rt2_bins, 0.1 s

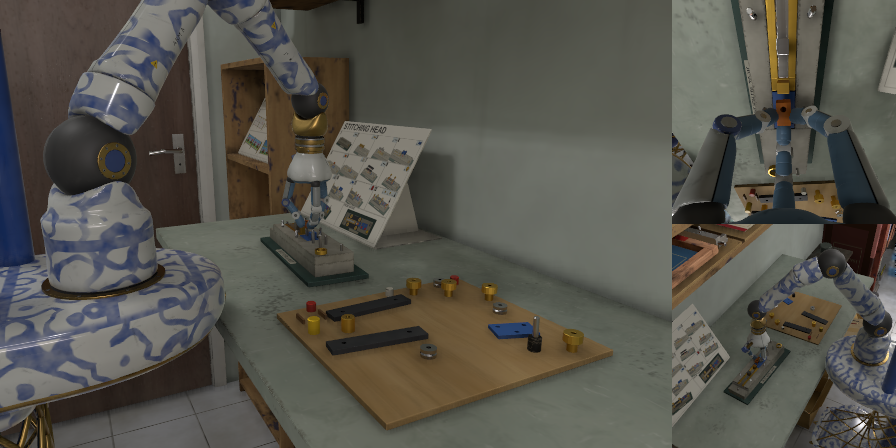R 469 231 85, -1 6 -100, 82 -57 -4, 12, tips 0 -15 146, 13 8 146, -10 5 145. Base. Camera 39 -784 351, 42 87 -24, 90 -44 -1

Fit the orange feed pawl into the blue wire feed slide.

0 128 128 126 128 128 128 255 128 128 128 128 128 128 127 128 129 128 128 128
